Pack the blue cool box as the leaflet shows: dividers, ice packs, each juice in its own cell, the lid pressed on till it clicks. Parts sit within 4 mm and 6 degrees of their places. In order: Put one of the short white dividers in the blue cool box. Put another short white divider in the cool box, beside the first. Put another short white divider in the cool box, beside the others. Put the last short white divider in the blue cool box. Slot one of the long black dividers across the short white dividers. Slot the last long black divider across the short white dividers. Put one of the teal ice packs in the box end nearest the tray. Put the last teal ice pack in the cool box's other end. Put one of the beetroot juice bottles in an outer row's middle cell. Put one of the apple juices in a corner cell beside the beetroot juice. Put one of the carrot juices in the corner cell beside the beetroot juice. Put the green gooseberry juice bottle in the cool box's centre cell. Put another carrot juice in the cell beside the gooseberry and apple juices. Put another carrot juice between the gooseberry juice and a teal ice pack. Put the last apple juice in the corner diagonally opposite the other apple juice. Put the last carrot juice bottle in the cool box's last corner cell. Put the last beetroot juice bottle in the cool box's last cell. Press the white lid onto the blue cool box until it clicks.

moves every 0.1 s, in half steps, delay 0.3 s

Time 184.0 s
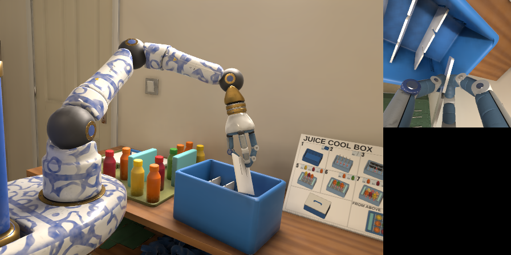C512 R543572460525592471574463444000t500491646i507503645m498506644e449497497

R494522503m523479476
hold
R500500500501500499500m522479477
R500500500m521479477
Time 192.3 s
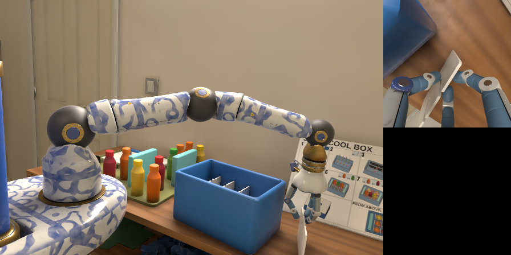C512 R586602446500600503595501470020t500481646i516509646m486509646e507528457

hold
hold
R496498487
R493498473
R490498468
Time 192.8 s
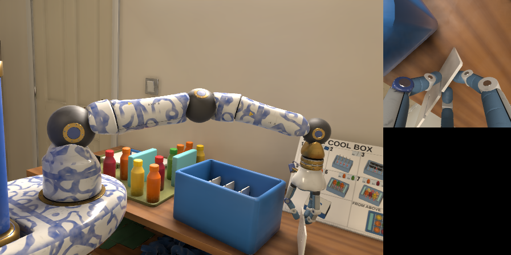C512 R586602446500600500595500470020t500482646i516509647m485509646e506528458

R489496466
R489496469
R493496473t500502500i497499500m502499500
R494498483t500505500i495498500m503497500
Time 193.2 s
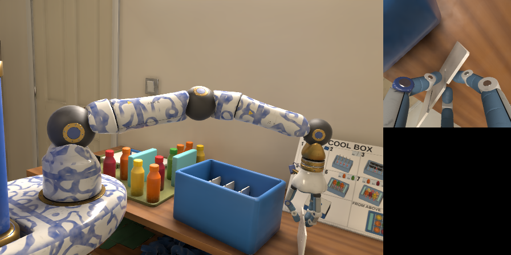C512 R585602440500600500595500470020t500482646i516509647m484509646e506525458

R494500494i495497500m503497500
Rt500505500i495497499m504498500
Rt500505500i495497499m504498500
Rt500505500i495497500m504498500
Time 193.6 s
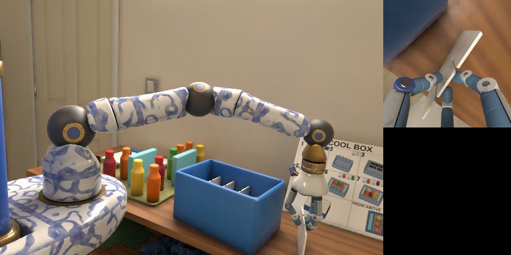C512 R583602436500600500595500470014t500485646i513508647m486508646e505523457

Rt500499500i500499500m504497500
Ri501500499m505497499
Rm505497499
R500496500m505497500
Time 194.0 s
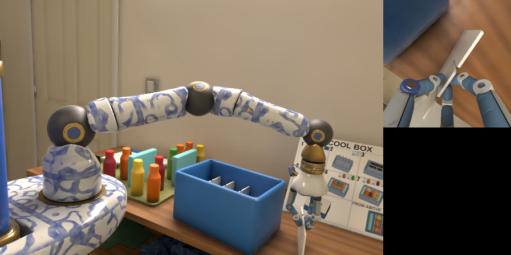C512 R583602436500600500595500470006t500489647i509506648m490506647e505523458

R500476500t500512494i487492493m512493492
R500454500t500522488i475486483m522486481
R500430500t500528482i469482473m529483471
R499412501t500526483e491468494
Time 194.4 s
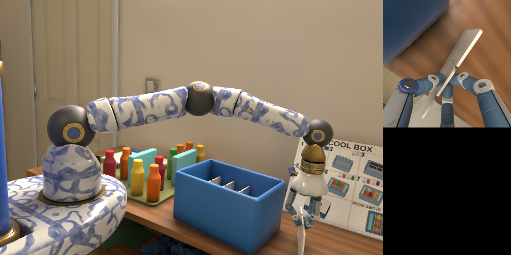C512 R582601436500600500595500470005t500487647i510506646m494504647e505522457

R500398500e491468489
R499394501
R496392501m528482473
R489396506
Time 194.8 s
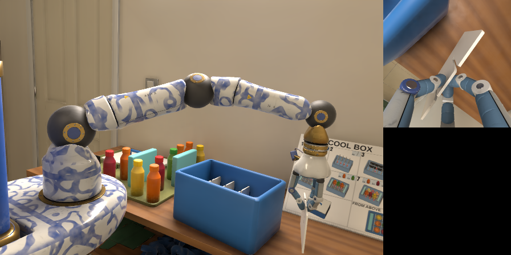C512 R582584436500600500595500470000t500490646i506504645m496504645e503515456

R463420523
R434450544500502500500
R415476557500504500500e421442585
R408492561499504501500e415452582
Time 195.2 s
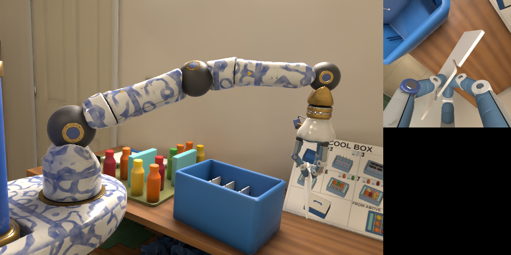C512 R581561437501600500595499470000t500490646i506504645m496504645e499505455

R407498560500504503500e413456568
R410498557500504503500
R425498547
R445500536497502503500
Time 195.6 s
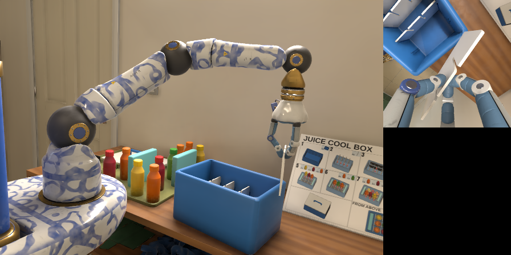C512 R562556450501600501595499467000t500490646i506504645m496504645e480493472

R470500518
R492500506
R500500500501500501500
hold
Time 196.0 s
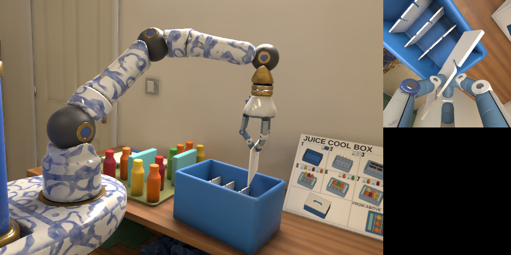C512 R548556459501600500594499466000t500490646i506504645m496504645e467487478

R500502500
R500516500500500497500
R499532501500500492500
R493534504494506486500e470506530
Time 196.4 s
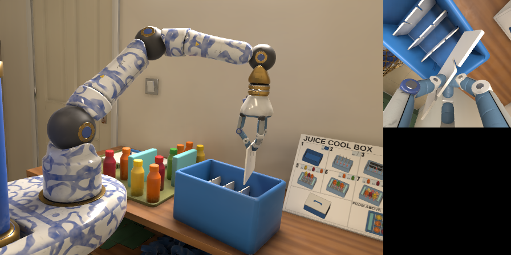C512 R547556459500600500594500466000t500490646i506504645m496504645e468487478

R490530507489516480500
R490528507487522476500
R489526506486524475500
R490528507486522475500
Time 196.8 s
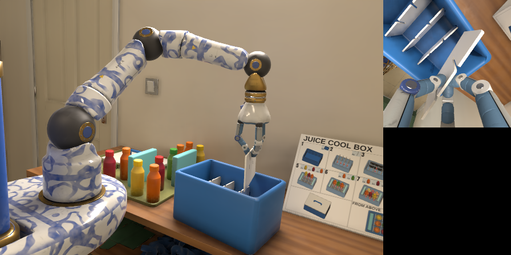C512 R547562460508600497592492462000t500490646i506504645m496504645e462488484

R490532510486520475500
R490534507487518476500
R490538507490512479500
R490538507490508482500
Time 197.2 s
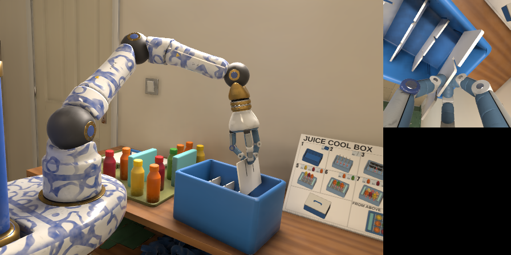C512 R545569461525596484581470449000t500490646i506504645m496504645e451494494

R492534506490504484500e469540531
R496520504494502492500
hold
R500500500
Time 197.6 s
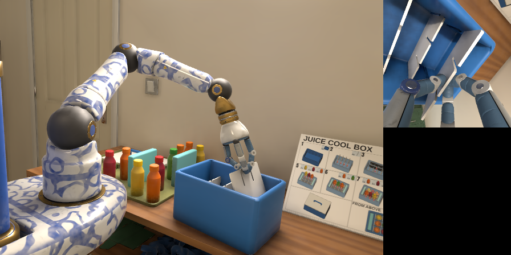C512 R543577462538589474571454446000t500490646i506504645m496504645e443502501

hold
hold
R497506500500500497500
R496512501
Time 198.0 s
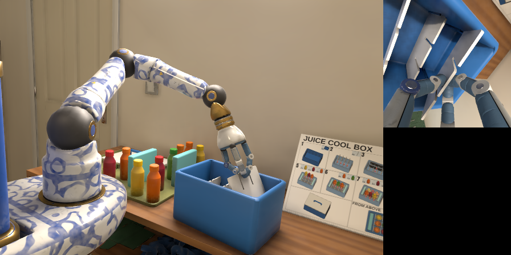C512 R543579462539588472569452446000t500490646i506504645m496504645e442503502

R496510501
R499508501
R497504503
R496500504
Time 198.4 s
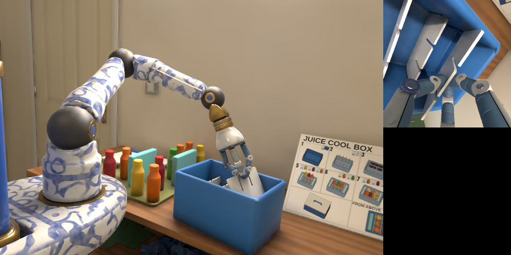C512 R542580462541587472569451446000t500490646i506504645m496504645e441503502

R500496500506498506500
R507494493511500514500
R518494484518500524500
R525494480524500530500
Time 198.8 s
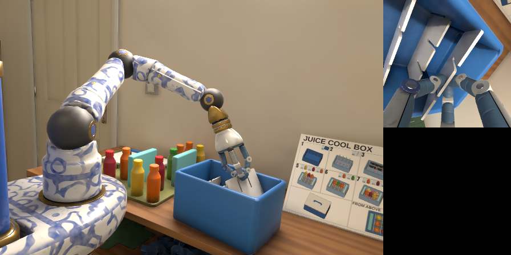C512 R542581463540588473569452446000t500490646i506504645m496504645e442502502

R530494476526500531500
R530496476524500530500e593492446
R530500476524500530500e595504445
R528502477523500528500
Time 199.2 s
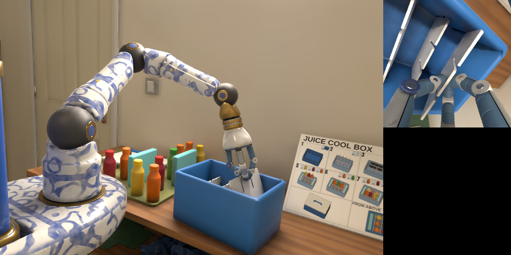C512 R546580460523596486576473440000t500490646i506504645m496504645e459496492

R518502484514500517500
R506500494507500504500
hold
hold
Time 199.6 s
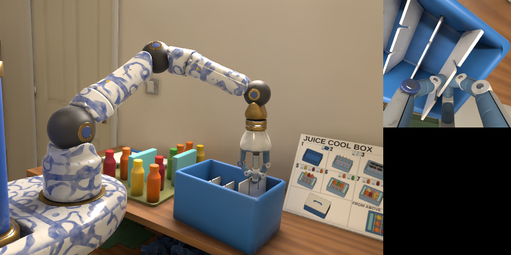C512 R551580455502600502578500438000t500490646i506504645m496504645e476497481

hold
hold
R500520500
R500542500
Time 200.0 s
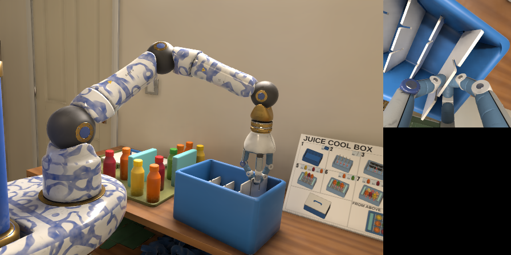C512 R551580455502600504578501438000t500490646i506504645m496504645e476497481

R501554499
R499556499501500501500
R499548499
R500536500e509520508
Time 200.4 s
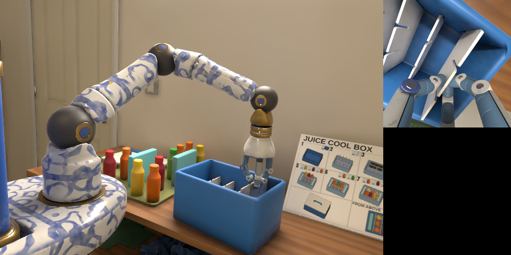C512 R551587455502600504578501438000t500490646i506504645m496504645e478500481

R500524500
R500514500t500519488i477486482m522486481
R500506500t500507497i492495495m508495495
Rt500499500i501500500m499500500
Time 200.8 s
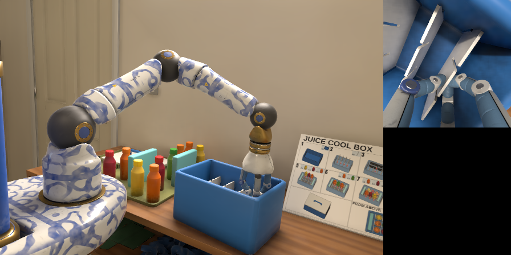C512 R551596455501600505578502438000t500490646i506504645m496504645e481504482

Rt500499500i501500500m499500500
Rt500499499i501500499m499501499
Rt500499499i501501499m499501499
Rt500495500i505502500m494503500
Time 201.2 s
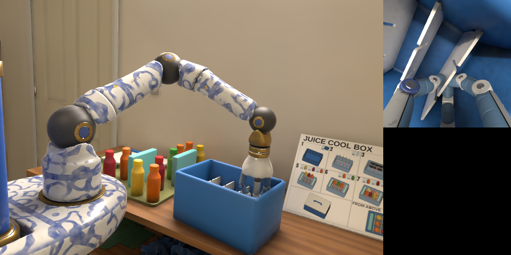C512 R551598455501600505578502438003t500488647i507505645m495505646e481504482

Rt500492500i507503501m491504501
Rt500495500
Ri504502501m495502501
Rt500501500m497501500
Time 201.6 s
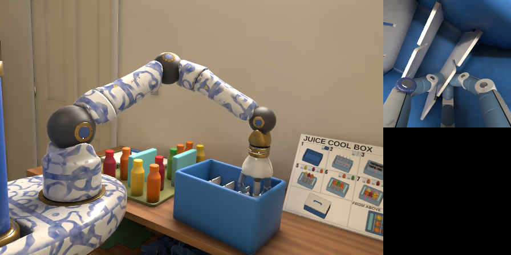C512 R551598455501600505578502438014t500482646i512507645m489508646e481504482

hold
Rm499500500
hold
hold
R499478499
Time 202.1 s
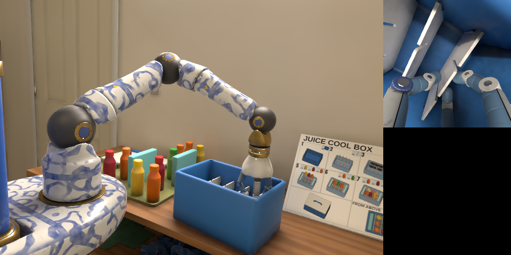C512 R551598455501600505578502438021t500481646i515509646m484510646e481504482

R499452499
R500428500
R496416504e475466494
R472428517500492500500e456462504
R444450531499484499500i501500500e436458513
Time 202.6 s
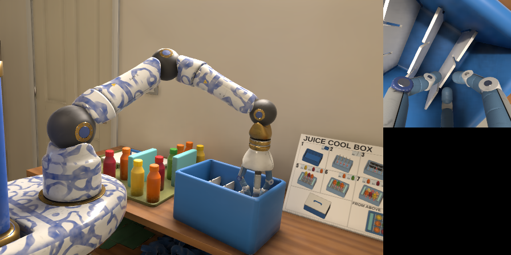C512 R551588455502600505578502438021t500481646i515509646m484510646e478499481

R422474544497478500500e422458519
R410492551499474501500e414460519
R407500554499472501500e412464514
R405502553499472501500e411468507
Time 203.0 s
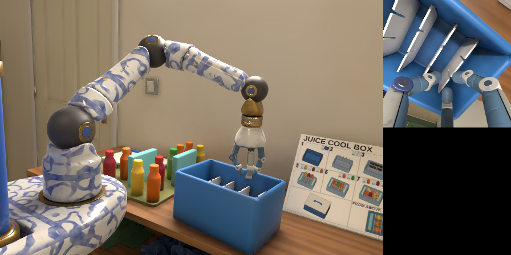C512 R540576462502600505585501447021t500481646i516509646m484510646e465490483

R405502553497474500500e411470502
R407500554497474500500e411472496
R405500556499472501500e412476489
R404500554499472501500e415480483
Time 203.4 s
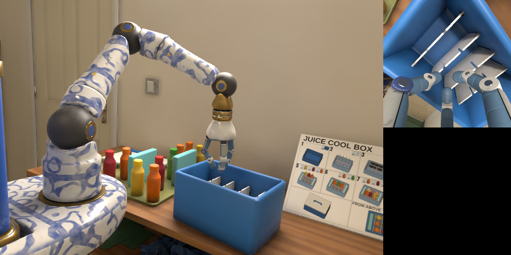C512 R520576473502600504594499465021t500481646i516509646m484510646e444482485

R405500553499474501500e418482481
R405500553499474501500e424486478
R407500554499472501500e426490475
R408500553499472501500e429494472
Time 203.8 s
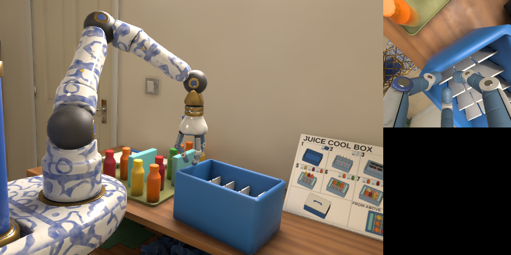C512 R499576485502600504599498485022t500481646i516509646m484510646e425477481

R408500553499474501500e433498471
R407498554499474501500e438500472
R405498553500474503500e443500472
R407500551500474503500e449502472
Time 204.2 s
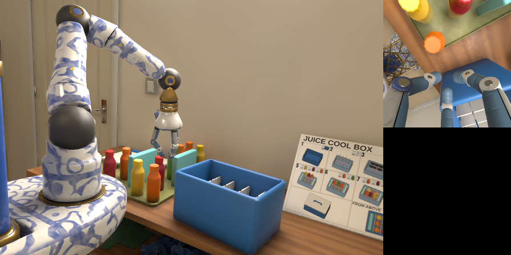C512 R478576497502600503600498506022t500481646i516509646m484510646e408476475

R408500553500472500500e452506475
R407500554500472500500e456508476
R407500554500474503500e462508479
R408500553500474503500e466510483
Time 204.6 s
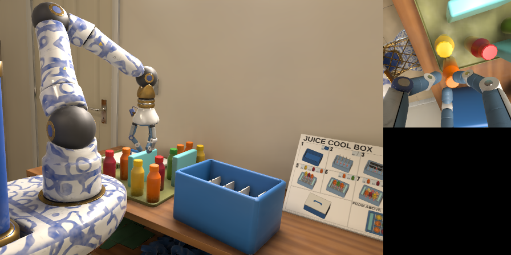C512 R458576509502600502596498527022t500481646i516509646m484510646e395477469

R408498553499472501500e469512486
R407498551499474501500e472514492
R408500553501474501500e473514496
R408500553501472501500e475516500
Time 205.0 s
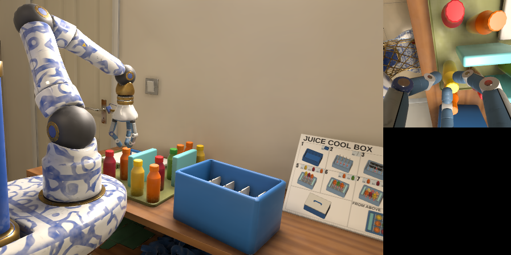C512 R437576521501600501589498546022t500481646i516509646m484510646e386480465

R407500554500472503500e479520504
R407500554500474503500e480522509
R408500553500474503500e482524513
R407500551500472503500e483526517
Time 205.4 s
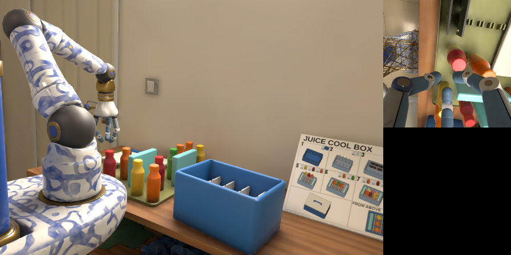C512 R416576533501600501577499564022t500481646i516509646m484510646e380484465

R408500553501474501500e485530521
R413498551501474501500e487530524
R431498541500478503500e493526524
R451500530500486503500
